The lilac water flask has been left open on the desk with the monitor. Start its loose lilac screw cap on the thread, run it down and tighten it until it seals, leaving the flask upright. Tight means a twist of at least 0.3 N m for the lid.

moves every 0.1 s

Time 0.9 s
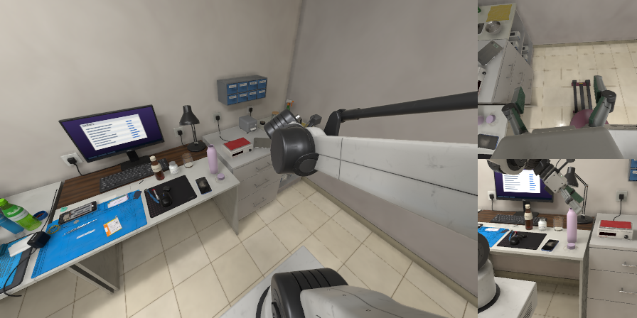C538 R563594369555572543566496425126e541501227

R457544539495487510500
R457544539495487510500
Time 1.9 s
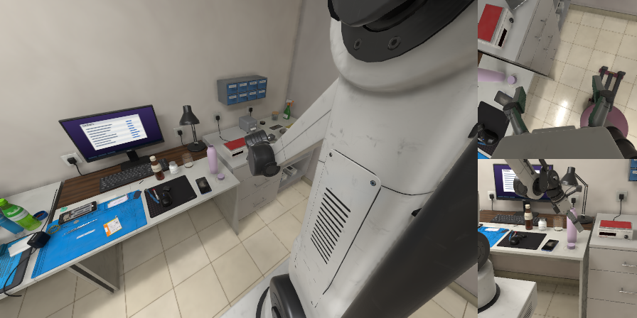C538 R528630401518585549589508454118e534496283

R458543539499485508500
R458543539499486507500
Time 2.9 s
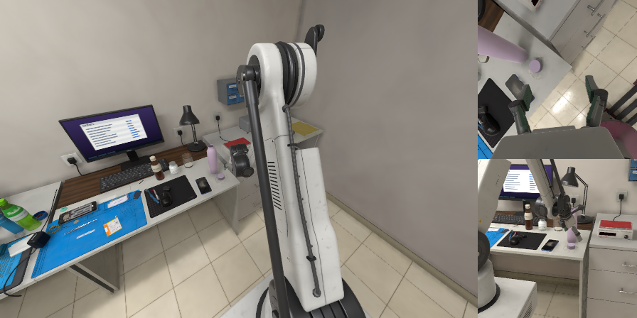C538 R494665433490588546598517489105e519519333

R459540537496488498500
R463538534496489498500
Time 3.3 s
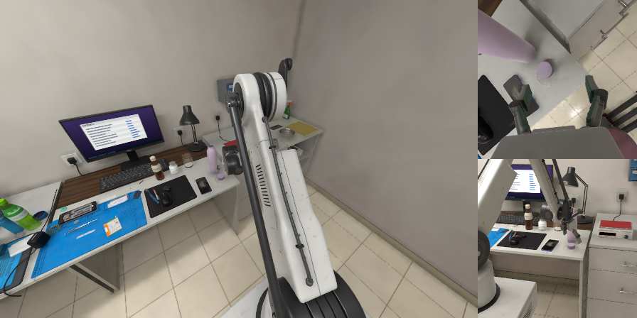C538 R483676443487590541599514499105e512532345

R486513512
R493506506
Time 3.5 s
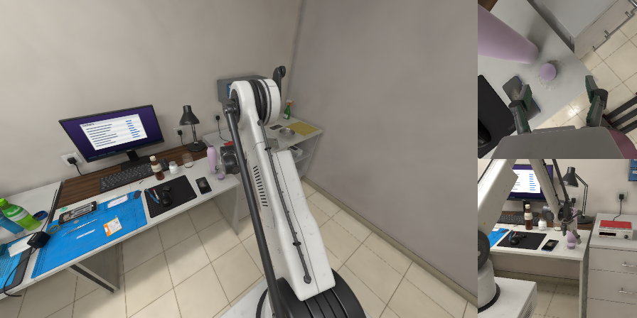C538 R479680446487591539599513502105e511536347

R497503503500499500500
R499501501
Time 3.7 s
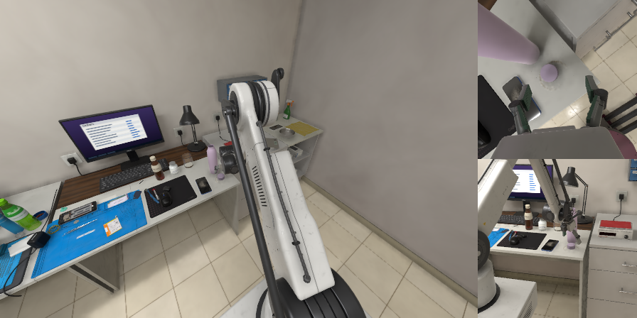C538 R478681447487591539599513503105e510536348

R500500500
hold
hold
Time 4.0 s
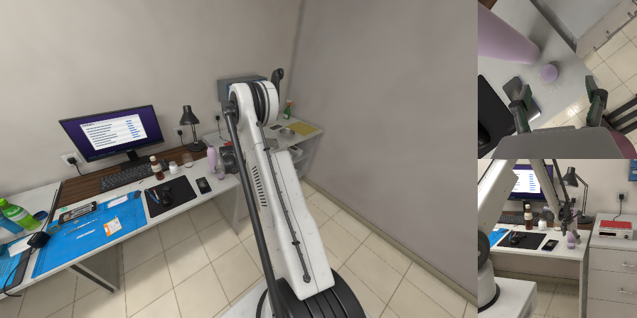C538 R478681447487591539599513503105e510536348

hold
R499503502497500499500
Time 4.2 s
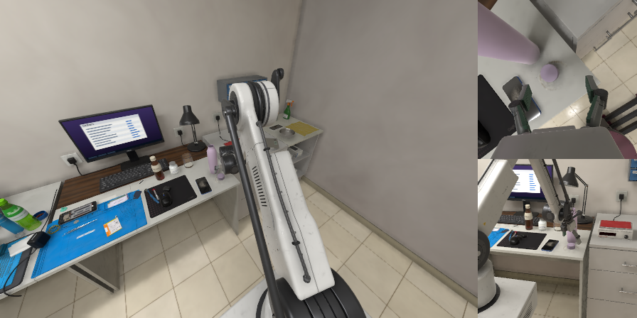C538 R478681447487591539599513503105e510536348

R498506505494500498500
R496512509488500496500
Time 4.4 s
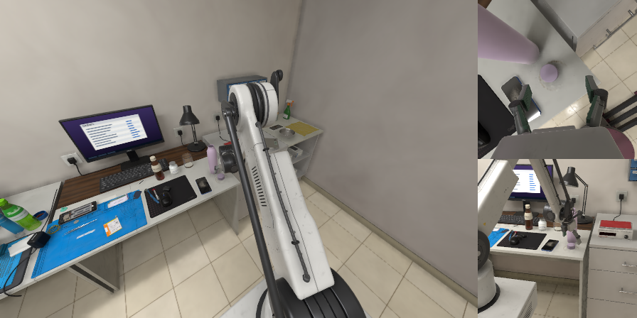C538 R478682448488593535599512503105e510537349

R495517513484500495500
R494520515480500493500
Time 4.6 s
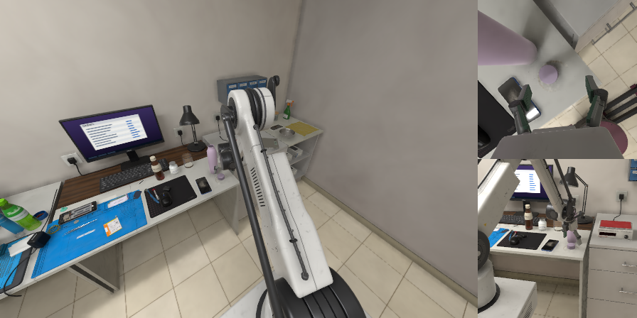C538 R477685450491596526600509502105e509541351

R494522515479500493500
R495526512480500493500
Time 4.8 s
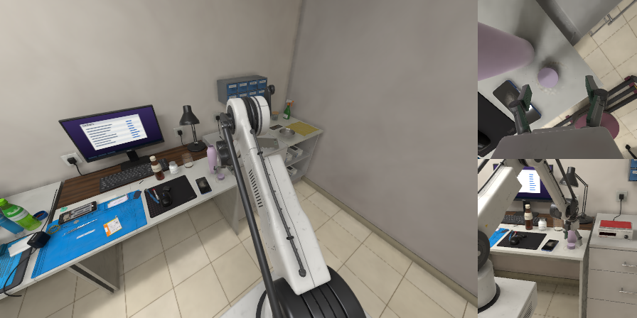C538 R476689453495599514600505501105e508547355

R496529509483500494500
R498528505488500496500
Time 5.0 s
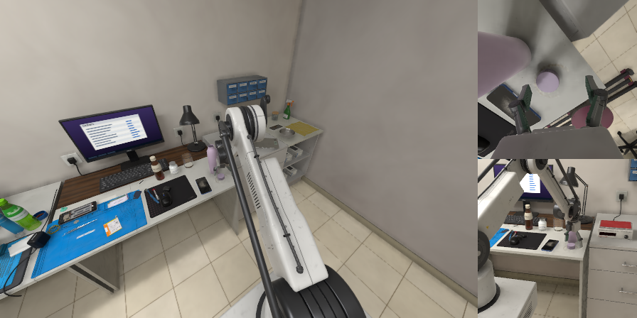C538 R475694454499600505600501501105e506555359

R499522502492500498500
R500513500496500499500
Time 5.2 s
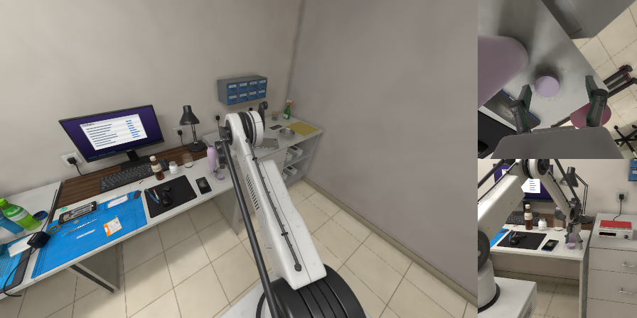C538 R475697454500600501600500501105e505560362

hold
hold
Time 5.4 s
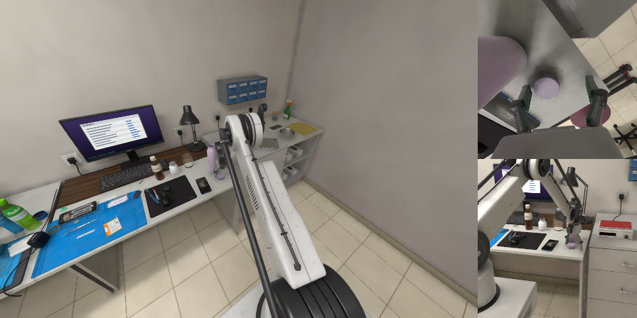C538 R475698454500600500600500501105e505562362

R500501500
hold
hold
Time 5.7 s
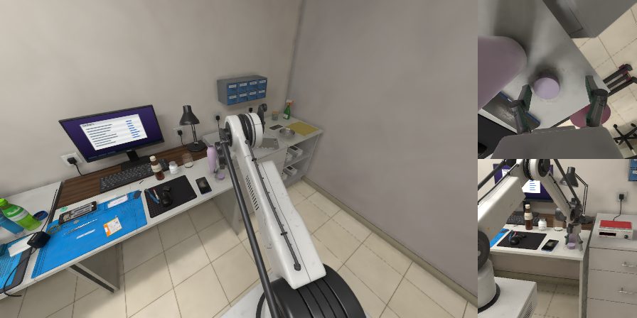C538 R475698454500600500600500501105e505562362

hold
R500500500500500500460
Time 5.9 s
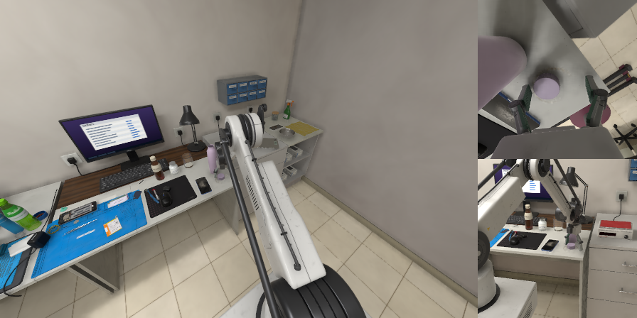C538 R475698454500600500600500501105e505562362

R500500500500500500460
R500500500500500500460
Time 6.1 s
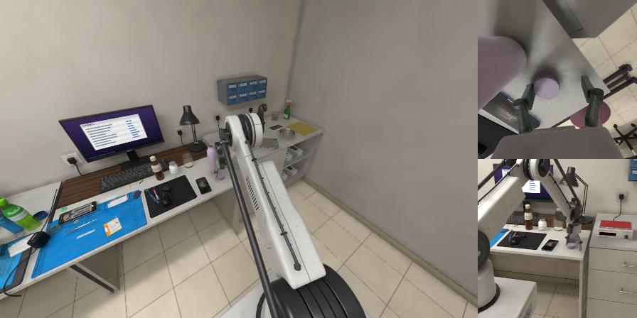C538 R475698454500600500600500501085e505562362

R500500500500500500460
R500500500500500500460
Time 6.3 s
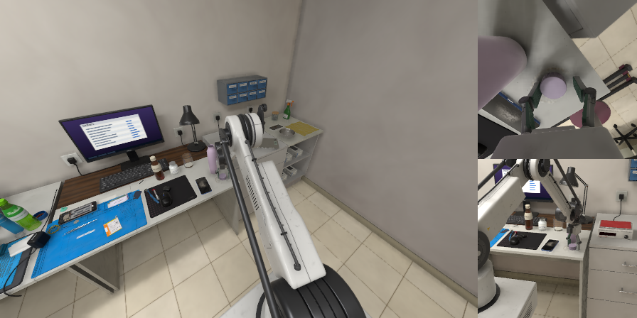C538 R475698454500600500600500501057e505562362

R500500500500500500460
R500500500500500500460
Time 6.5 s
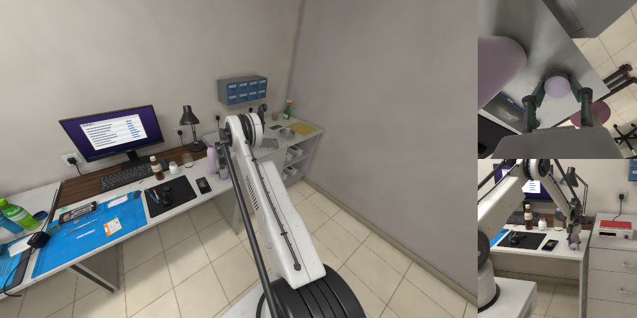C538 R475698454500600500600500501049e505562362

R500500500500500500490
R500500500500500500490
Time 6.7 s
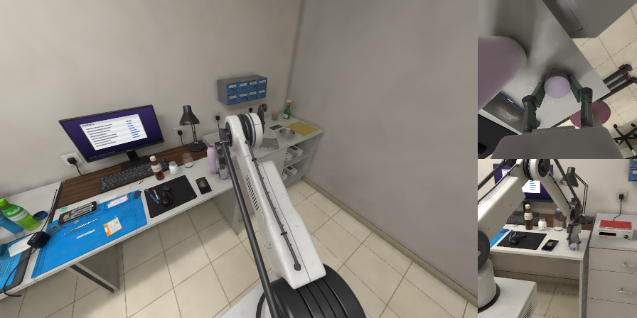C538 R475698454500600500600500501049e505562362

R500500500500500500490
R500499500
R500494500
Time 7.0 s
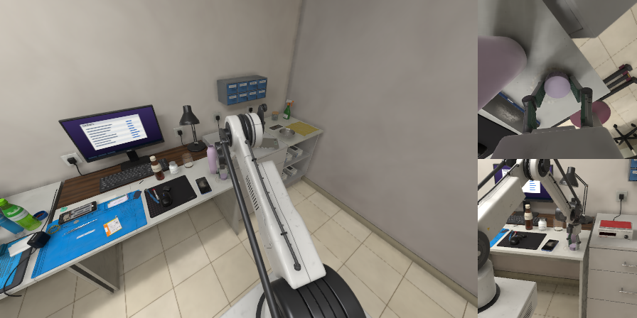C538 R475698454500600500600500501049e505562362

R500487500
R499473500
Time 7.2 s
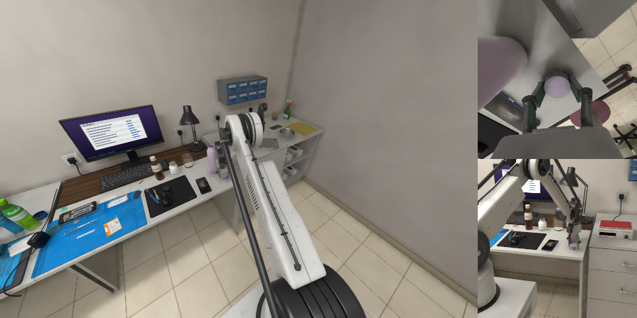C538 R475697454500600500600500501049e505561362

R499460501
R497448501
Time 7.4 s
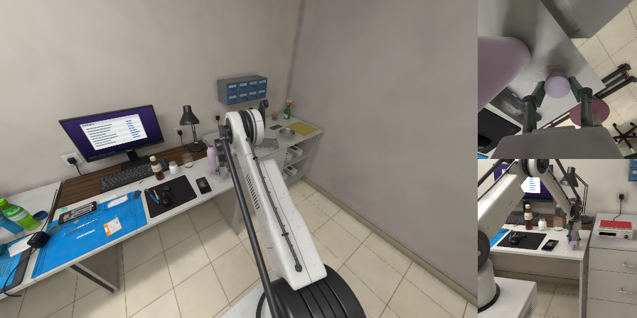C538 R475691454500600500600500501049e506557360

R496440502
R494436502
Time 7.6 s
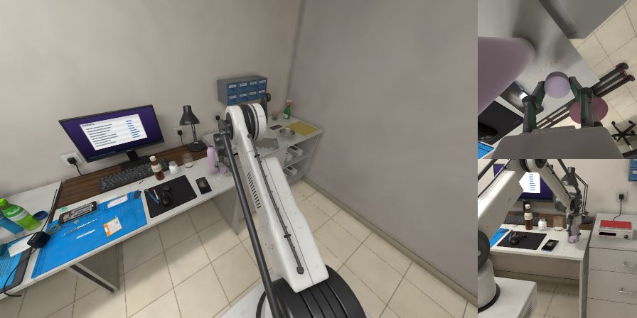C538 R474684455500600500600500501049e506552357

R493433503
R493432503500501500500
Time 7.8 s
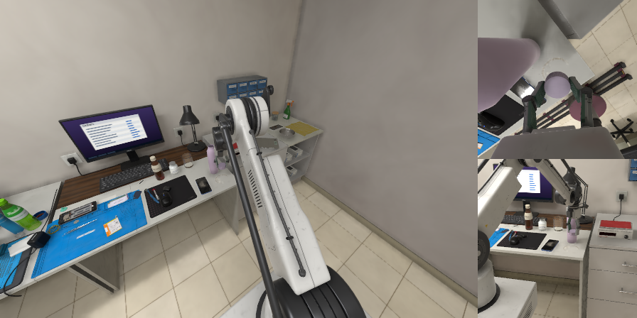C538 R473674455500600500600500501049e507546354

R493432503
R493432503
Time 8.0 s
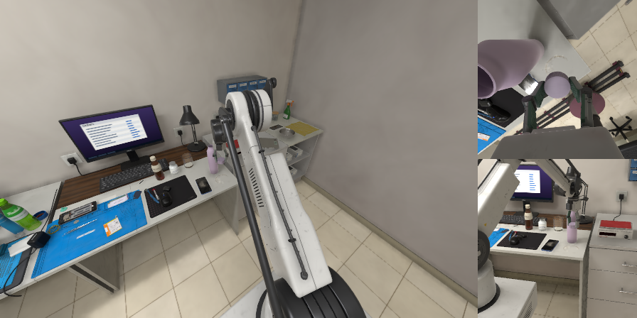C538 R472663456500600500600500500049e508541351

R491433504
R485436507
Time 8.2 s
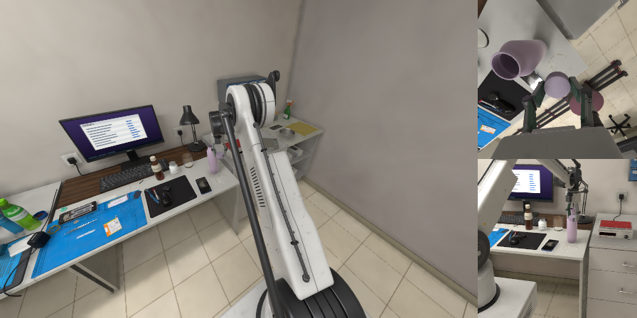C538 R471652456500600500600500500049e508537348

R477441511
R468456515
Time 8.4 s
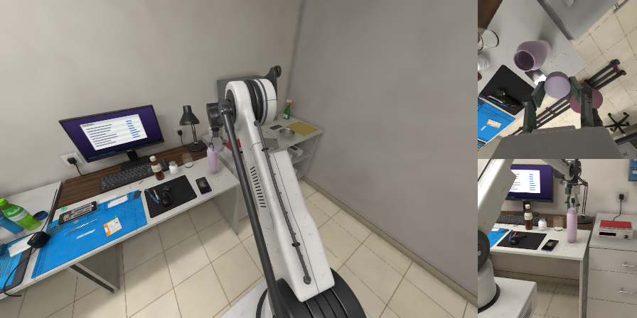C538 R469641457500600499600500500049e508535346

R462471518501501500500
R465486516
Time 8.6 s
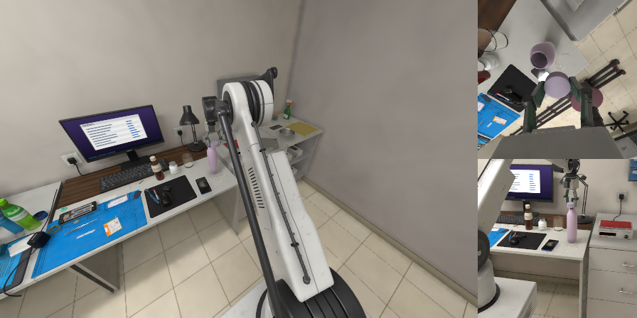C538 R464633460500600499600500500049e506536347

R473496513
R485499507
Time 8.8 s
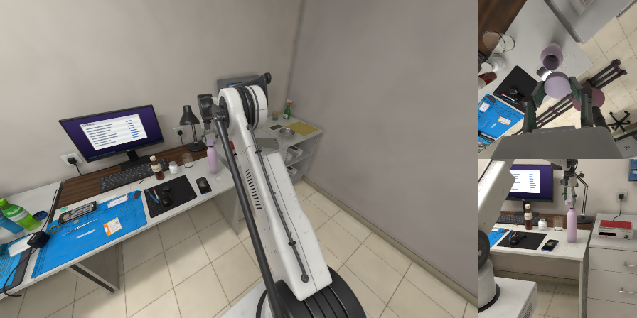C538 R457631463501600500600499499049e503540348

hold
R497501501
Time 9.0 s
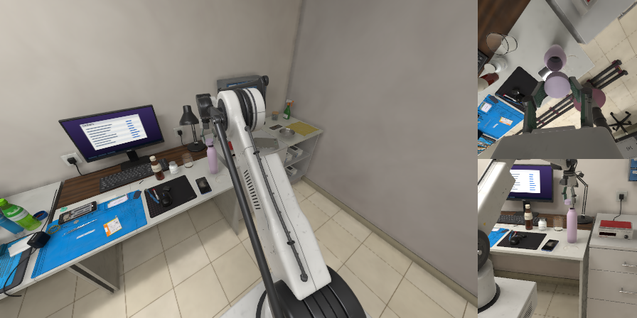C538 R456631464500600500600500499049e502541349

hold
hold
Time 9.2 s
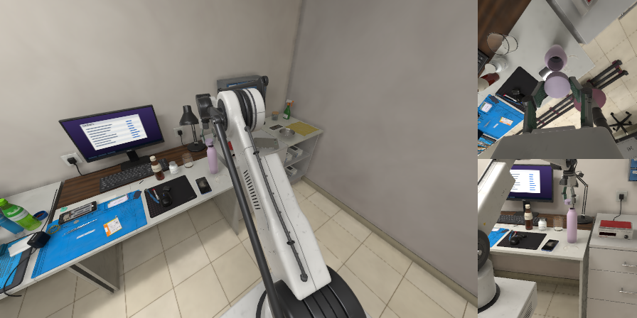C538 R455631464500600500600500499049e502541349

hold
hold
R500503506
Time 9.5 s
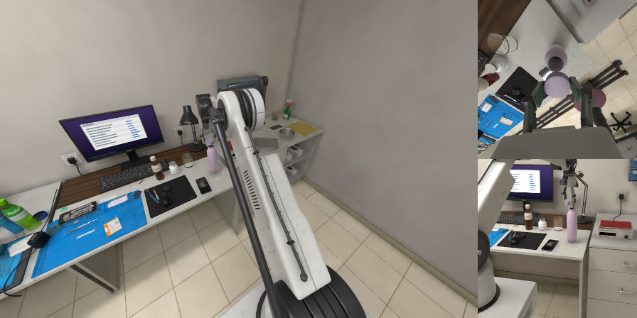C538 R455632464500600500600500499049e502541349

R500507512
R501515519
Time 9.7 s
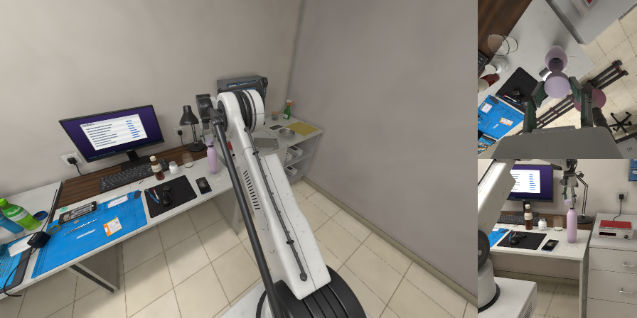C538 R455632465500600500600500499049e502542350

R501521522
R501524518
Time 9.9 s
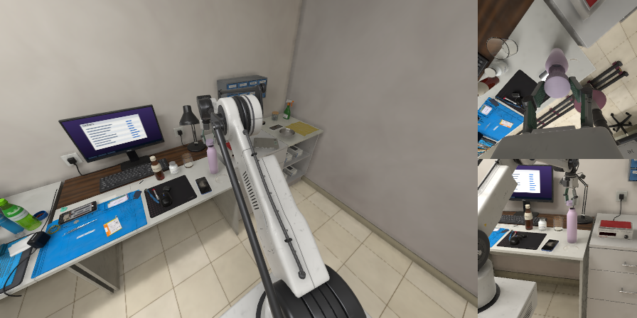C538 R455635469500600500600500499049e502547353

R501523511
R501521504
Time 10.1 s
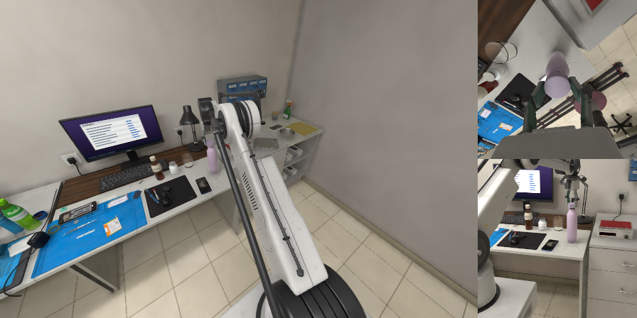C538 R455639471500600500600500499049e501551355

R501518501
R500516500
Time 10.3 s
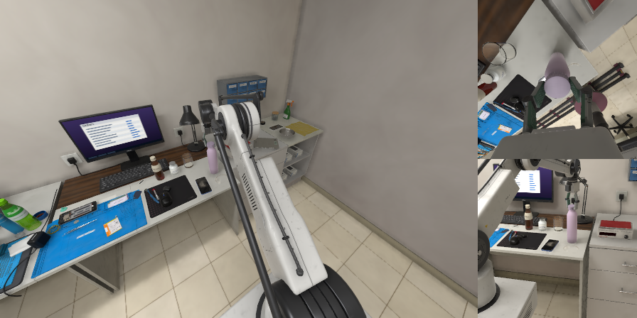C538 R455642471500600500600500499049e501552356

R500514500
hold
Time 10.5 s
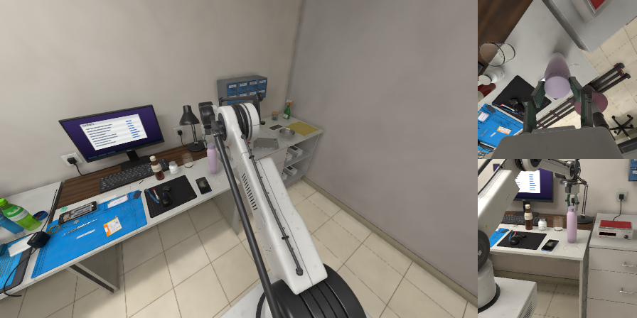C538 R455645471500600500600500499049e501553356

R500505500
hold
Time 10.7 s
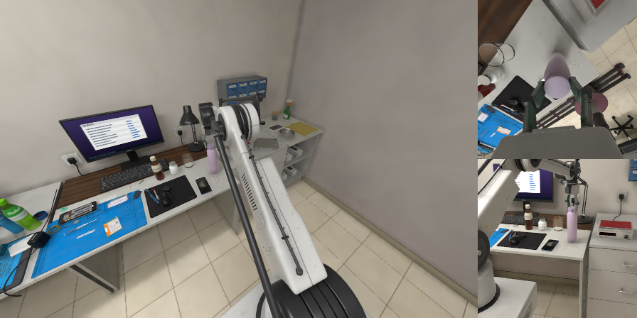C538 R455645471500600500600500499049e501553356

hold
R499506501499508500500
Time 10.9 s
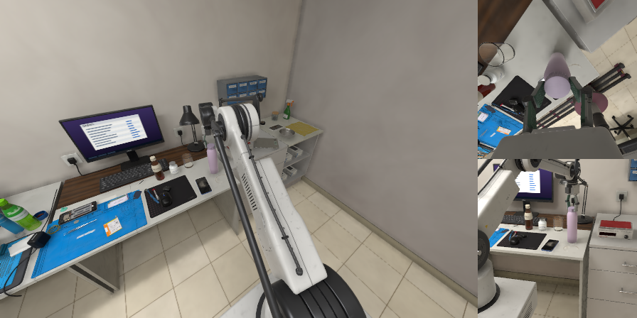C538 R455645471500600500600500499049e501553356

R499507501499517500500
R499508501500531500500
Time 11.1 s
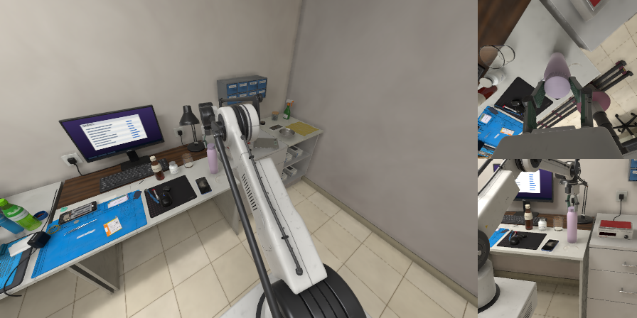C538 R455645472500600500600500492049e501553357

R499508501500542500500
R499509501500553500500
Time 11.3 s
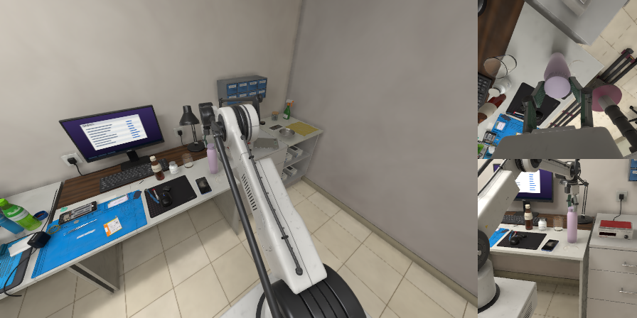C538 R455645472500600500596500472049e501553357

R499509501500561500500
R499509501500566500500
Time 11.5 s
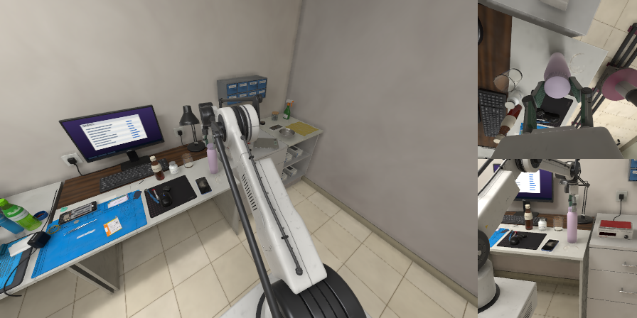C538 R455645472500600500582500443049e500554357

R499509501500568500500
R499510501500569500500
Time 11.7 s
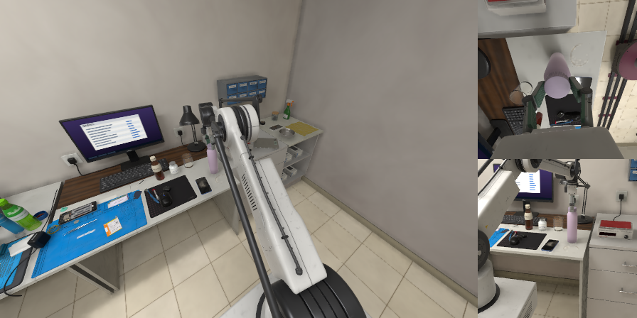C538 R455645472500600500556500417049e500554357

R499510501500569500500
R499510501500569500500
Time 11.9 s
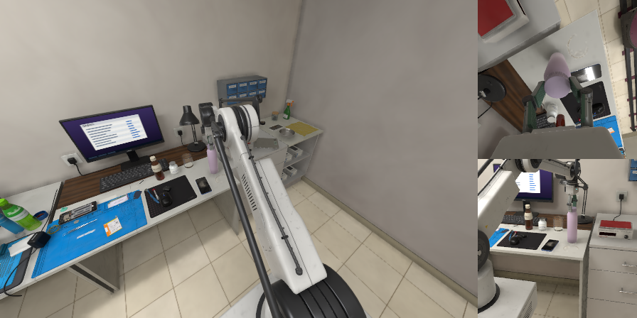C538 R455645472500600500521500402049e500554357

R499510501500569500500
R499511501500569500500
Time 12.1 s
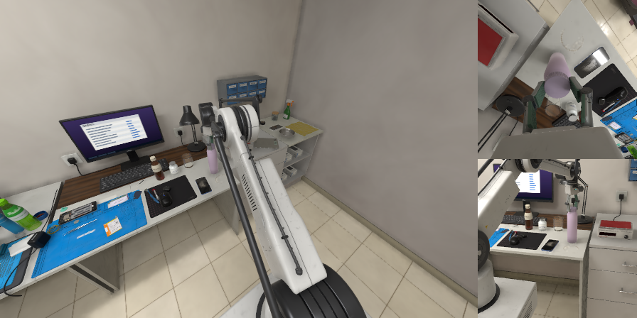C538 R455645472500600500483500402049e500554357

R499511501500570500500
R499511501500570500500
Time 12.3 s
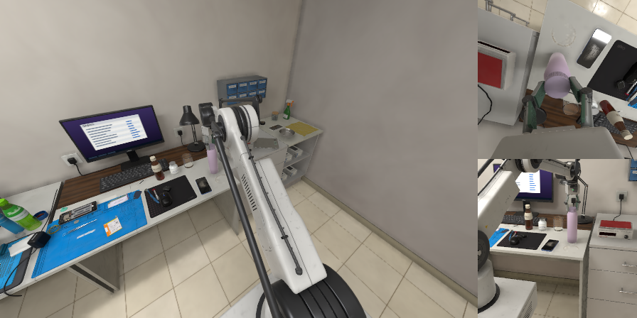C538 R455645472500600500447500415049e500554357

R498511501500570500500
R498512501500569500500
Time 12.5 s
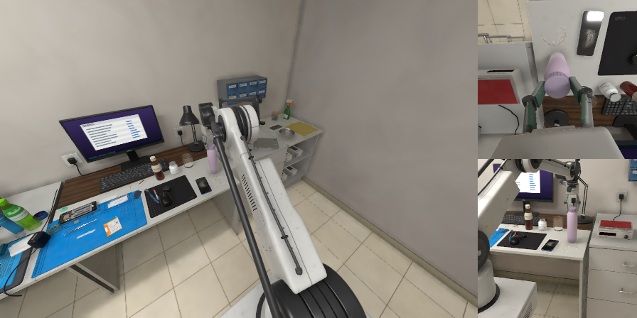C538 R455646472500600500419500442049e500554357

R498512501500569500500
R498512501500569500500
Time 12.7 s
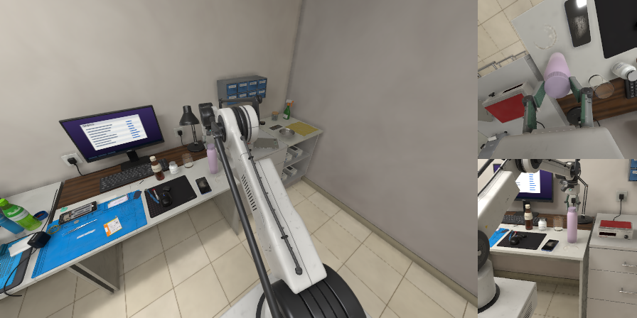C538 R455646472500600500403500476049e500554357

R498512501500569500500
R498513501500569500500
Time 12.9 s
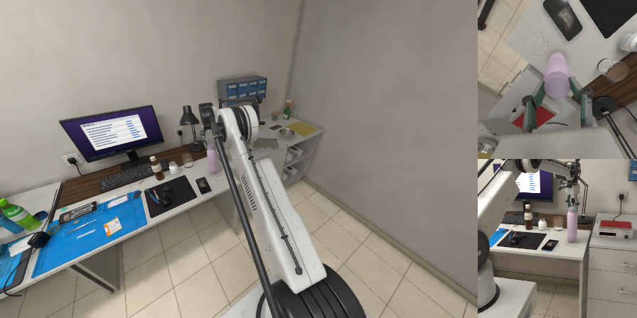C538 R455646472500600500401500514049e500554357

R499513501500569500500
R499513501500564500500
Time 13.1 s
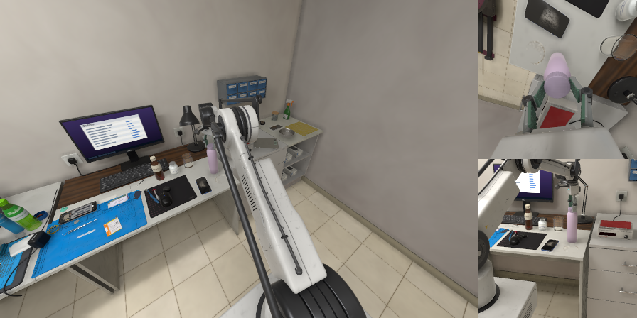C538 R455646472500600500414500550049e500554358

R498514501500558500500
R498517502500546500500
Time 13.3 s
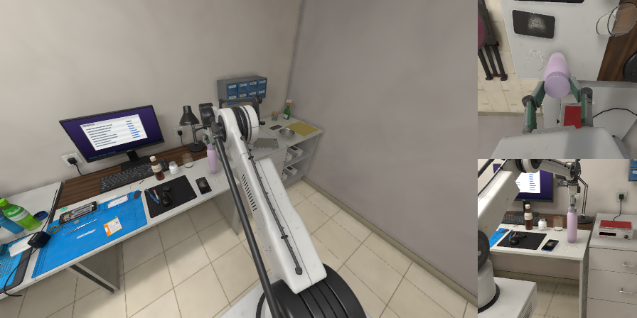C538 R455646472500600500435500576049e500554358

R497521502500534500500
R497522503500521500500
